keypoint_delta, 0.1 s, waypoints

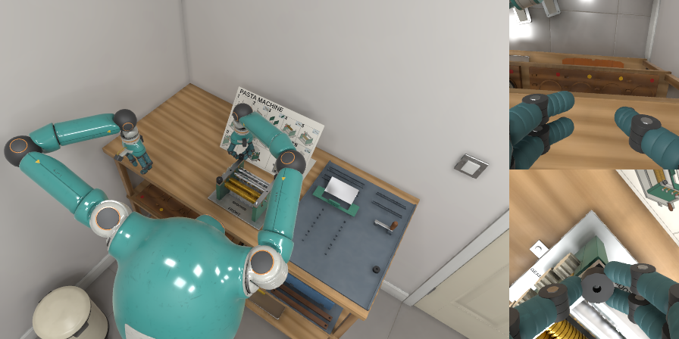R 12 1100 963, 0 100 1, 96 0 29, 14, tips 0 -16 145, 12 16 146, -12 15 147. L -366 1048 844, 1 100 0, -84 1 55, 31, tips 0 25 146, 12 -23 146, -12 -23 147. Base. Camera 1249, 5 78 63, 100 -6 0

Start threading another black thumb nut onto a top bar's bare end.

R499501502515500517486500481t500520491i500487495m500483494 L500500500504500498496500503t500499500i500501500m500500500 B500500500
